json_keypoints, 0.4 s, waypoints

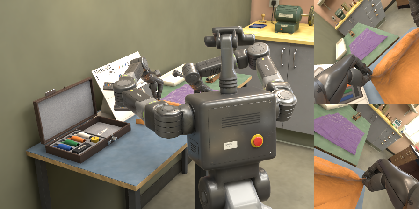R 516 -87 75, 0 0 -100, 53 -85 0, 0, tips 16 40 123, 22 52 126, 4 46 125, -12 47 122, -28 49 109. L 693 78 74, 0 0 -100, -53 85 0, 0, tips 15 -38 125, 25 -48 125, 6 -46 124, -10 -43 56, -22 -42 51. Base. Camera -1264 649 862, 89 -26 -37, -29 -96 -2
{"right": {"points": [515.4, -87.1, 195.3, 510.2, -78.2, 75.3, 520.8, -95.1, 75.2], "thumb": [15.9, 40.1, 123.4], "index": [21.6, 51.8, 125.9], "middle": [4.5, 45.9, 125.2], "ring": [-12.4, 47.3, 122.0], "little": [-27.7, 48.6, 109.3]}, "left": {"points": [693.5, 78.8, 194.4, 688.1, 86.8, 74.4, 698.7, 69.9, 74.4], "thumb": [14.9, -37.8, 124.7], "index": [24.7, -48.4, 125.1], "middle": [5.5, -45.6, 123.8], "ring": [-10.0, -43.2, 55.7], "little": [-21.8, -41.6, 50.9]}, "base": [0.0, 0.0, 0.000]}

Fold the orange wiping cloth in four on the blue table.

{"right": {"points": [517.9, -73.6, 278.7, 510.9, -66.1, 158.7, 524.9, -80.4, 158.6], "thumb": [20.5, 77.3, 101.4], "index": [18.5, 27.6, 113.5], "middle": [5.1, 35.7, 119.1], "ring": [-12.5, 47.2, 122.0], "little": [-27.4, 49.0, 109.2]}, "left": {"points": [653.9, 123.6, 277.6, 646.6, 130.5, 157.6, 660.6, 116.2, 157.6], "thumb": [20.8, -78.8, 100.7], "index": [16.0, -27.6, 114.1], "middle": [4.1, -29.8, 112.4], "ring": [-10.1, -43.5, 55.5], "little": [-21.2, -41.2, 51.4]}}
